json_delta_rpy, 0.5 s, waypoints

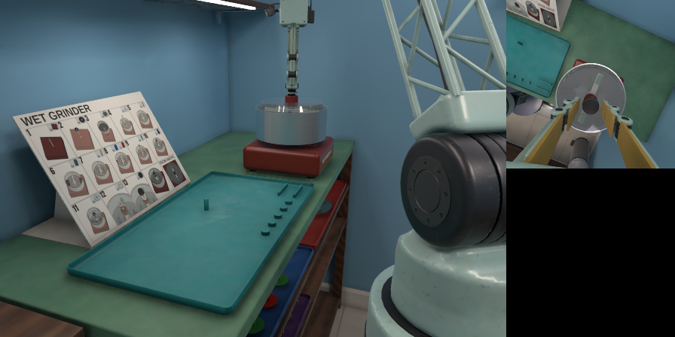R 478 -705 284, 0 0 -100, 27 -96 0, 56. Base. Camera 118 536 408, 35 -88 -31, -93 -37 0

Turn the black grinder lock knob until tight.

{"arm": {"position": {"x": -28.9, "y": 20.9, "z": 60.8}, "rotation": {"roll": 0.0, "pitch": -0.1, "yaw": 0.0}}}
